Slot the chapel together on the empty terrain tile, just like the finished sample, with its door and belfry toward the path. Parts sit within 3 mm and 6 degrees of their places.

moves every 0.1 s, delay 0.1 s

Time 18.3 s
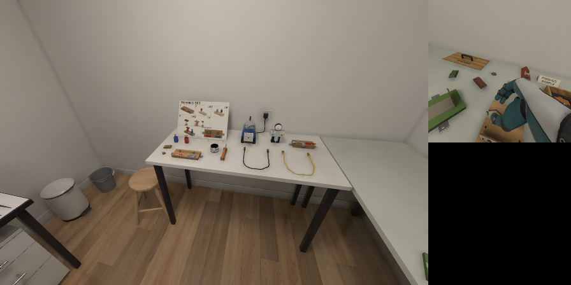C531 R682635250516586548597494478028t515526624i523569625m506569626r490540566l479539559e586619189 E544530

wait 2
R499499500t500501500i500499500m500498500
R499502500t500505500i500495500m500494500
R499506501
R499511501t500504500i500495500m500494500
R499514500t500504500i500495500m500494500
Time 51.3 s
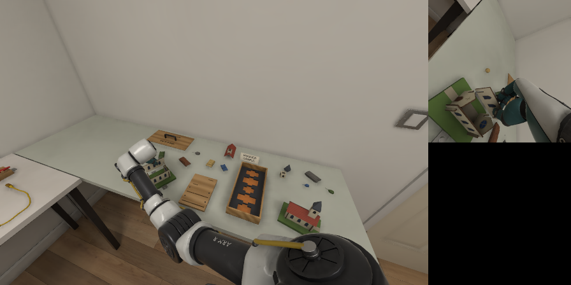C536 R432635394528589536423498563001t515537624i524554626m506551625r490541565l479539558e483607300 E460534

R500509499
R500508499
R500507499
R500507497
R501506497
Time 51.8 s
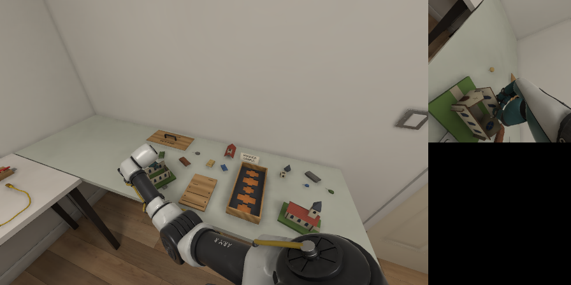C536 R432640394528589536422498563001t515537624i524554626m506551625r490541565l479539558e484608300 E460534

R501503497
hold
hold
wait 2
R500501499
R500503499
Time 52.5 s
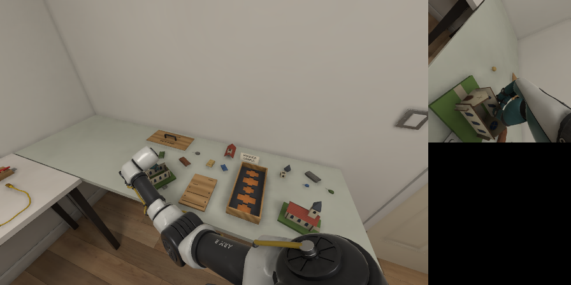C536 R432642394528589536422498563001t515537624i524554626m506551625r490541565l479539558e485609299 E460534

R500506499
R500506499
R500506499
R499505499
R500503499
